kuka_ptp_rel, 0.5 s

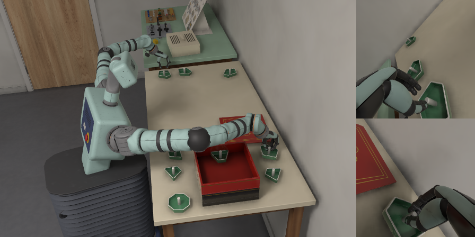R joints 114 70 -103 71 104 -50 47, 733 -345 844, 0 -1 -100, 100 -5 0, 6, tips 12 28 104, 18 46 106, 4 47 106. L joints 70 104 -62 67 148 -62 -22, 559 603 866, 0 0 -100, -97 22 0, 22, tips 12 -22 104, 18 -57 105, 4 -56 106. Torso joints 101. Base. Camera -26 -1419 1924, 25 78 -57, 93 -35 -7

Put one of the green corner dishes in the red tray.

R: PTP_REL {A1 8.28, A2 9.36, A3 1.76, A4 4.96, A5 10.40, A6 -9.91, A7 -9.05}
R: GRIP(0.0)
R: SET_thumb({thumb_x 0.2, thumb_y 1.0, thumb_z -0.4})
R: SET_index({index_x -0.5, index_y -1.7, index_z -0.6})
R: SET_middle({middle_x -0.3, middle_y -1.1, middle_z -0.1})
L: PTP_REL {A1 0.06, A2 0.04, A3 0.03, A4 0.03, A5 -0.03, A6 -0.06, A7 0.08}
L: GRIP(21.4)
